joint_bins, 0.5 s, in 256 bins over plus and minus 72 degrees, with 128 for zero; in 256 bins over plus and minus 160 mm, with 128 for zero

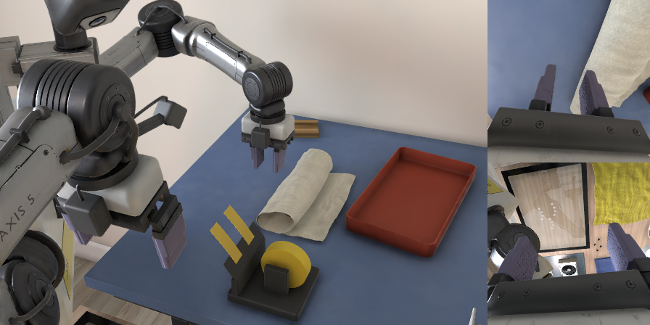R joints 22 118 32 134 150 -92 2, 203 -284 302, 12 17 -98, 80 -60 0, 94. L joints 112 41 -107 111 105 -82 -63, 482 175 74, 0 0 -100, 78 -62 0, 34. Torso joints 121. Base. Camera 226 -755 669, 18 83 -53, 97 -23 -3

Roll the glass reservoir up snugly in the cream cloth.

128 128 128 128 128 128 128 255 123 113 128 108 129 130 122 93 127 128 128 128
